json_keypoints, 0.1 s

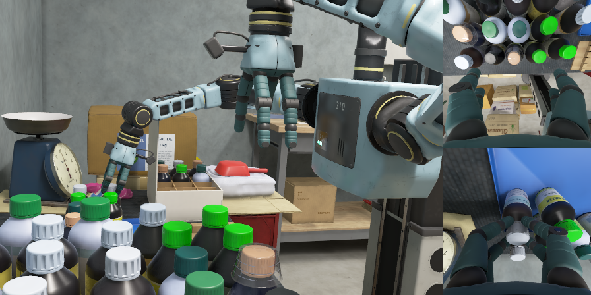R 598 -352 870, 30 2 -95, -4 100 1, 10, tips 19 -12 130, 19 14 130, -19 16 130, -19 -15 131. L 372 288 1137, 0 0 -100, 0 -100 0, 112, tips 19 66 131, 19 -66 131, -19 -66 131, -19 66 131. Base. Camera 570 913 1226, -21 -96 -18, -98 21 6
{"right": {"points": [561.0, -353.7, 984.5, 598.1, -366.8, 870.1, 596.9, -336.5, 870.3], "thumb": [19.1, -12.5, 129.9], "index": [18.6, 14.0, 130.5], "middle": [-18.6, 16.5, 130.4], "ring": [-18.6, -15.0, 130.7]}, "left": {"points": [372.4, 288.2, 1256.5, 372.0, 222.5, 1136.5, 372.0, 354.2, 1136.6], "thumb": [18.6, 66.1, 131.0], "index": [18.6, -66.1, 131.0], "middle": [-18.6, -66.1, 131.0], "ring": [-18.6, 66.1, 131.0]}, "base": [0.0, 0.0, 0.000]}

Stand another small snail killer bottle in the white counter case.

{"right": {"points": [558.1, -352.8, 1018.5, 595.2, -360.8, 904.2, 594.4, -340.8, 904.3], "thumb": [18.1, -6.5, 127.9], "index": [18.6, 2.0, 125.5], "middle": [-18.6, 4.5, 126.4], "ring": [-18.6, -3.0, 125.7]}, "left": {"points": [372.2, 288.4, 1256.6, 371.8, 222.6, 1136.6, 371.8, 354.3, 1136.6]}}
